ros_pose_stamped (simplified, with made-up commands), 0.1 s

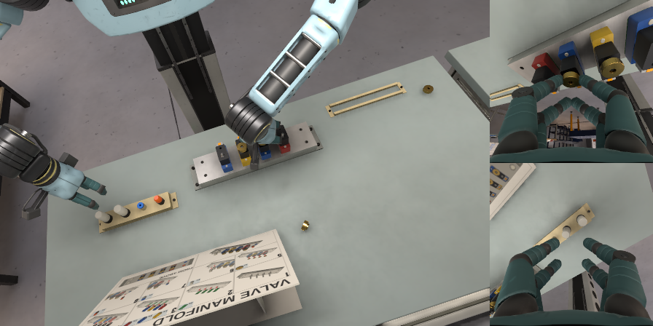R 414 -300 170, 0 0 -100, -61 -79 0, 33, tips 18 -24 131, 19 25 131, -19 25 131, -19 -24 131. L 376 141 120, -39 17 -90, -41 -91 1, 19, tips 19 17 130, 19 -18 131, -19 -7 127, -19 7 127. Base. Camera 765 67 763, -45 1 -89, 29 95 -14
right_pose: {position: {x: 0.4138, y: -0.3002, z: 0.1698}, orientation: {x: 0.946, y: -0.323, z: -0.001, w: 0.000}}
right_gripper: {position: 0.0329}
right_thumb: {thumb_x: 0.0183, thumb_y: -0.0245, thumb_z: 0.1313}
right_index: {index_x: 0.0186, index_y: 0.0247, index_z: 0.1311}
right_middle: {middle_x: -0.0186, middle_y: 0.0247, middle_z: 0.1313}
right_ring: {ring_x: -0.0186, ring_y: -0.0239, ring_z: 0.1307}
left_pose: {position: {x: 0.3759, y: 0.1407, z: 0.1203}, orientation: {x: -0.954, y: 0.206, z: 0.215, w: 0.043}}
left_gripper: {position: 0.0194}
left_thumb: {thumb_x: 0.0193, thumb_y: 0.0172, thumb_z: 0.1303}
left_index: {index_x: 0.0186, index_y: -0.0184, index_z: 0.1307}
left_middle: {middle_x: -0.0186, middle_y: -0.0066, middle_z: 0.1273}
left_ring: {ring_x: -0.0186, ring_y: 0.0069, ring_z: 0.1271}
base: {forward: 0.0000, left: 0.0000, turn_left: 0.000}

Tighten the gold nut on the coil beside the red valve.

right_pose: {position: {x: 0.4128, y: -0.3002, z: 0.1701}, orientation: {x: 0.946, y: -0.323, z: -0.001, w: 0.000}}
right_index: {index_x: 0.0186, index_y: 0.0239, index_z: 0.1314}
right_middle: {middle_x: -0.0186, middle_y: 0.0246, middle_z: 0.1314}
right_ring: {ring_x: -0.0186, ring_y: -0.0238, ring_z: 0.1306}
left_pose: {position: {x: 0.3779, y: 0.1480, z: 0.1210}, orientation: {x: -0.848, y: 0.481, z: 0.192, w: 0.114}}
left_gripper: {position: 0.0040}
left_thumb: {thumb_x: 0.0187, thumb_y: 0.0077, thumb_z: 0.1273}
left_index: {index_x: 0.0196, index_y: -0.0041, index_z: 0.1256}
left_middle: {middle_x: -0.0186, middle_y: -0.0042, middle_z: 0.1264}
left_ring: {ring_x: -0.0186, ring_y: 0.0042, ring_z: 0.1262}
base: {forward: -0.0001, left: 0.0000, turn_left: 0.000}
